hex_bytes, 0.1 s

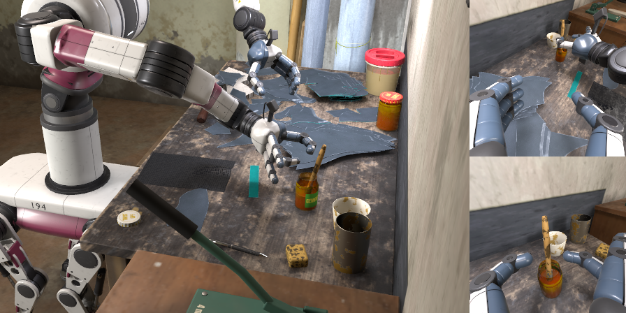R 171 640 1165, 76 22 -61, -62 0 -78, 44, tips 0 -31 129, 23 101 131, 0 30 131, -23 102 129. L 122 585 1459, 33 57 -75, -92 0 -40, 79, tips 0 49 145, 23 -48 147, 0 -47 147, -23 -48 147. Camera 771, 0 48 88, 100 -1 0

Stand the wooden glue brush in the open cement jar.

8087FF7648047247FEA398008008008008008008008008008008008008008008008008008005DF800800800800800800800800800800800800
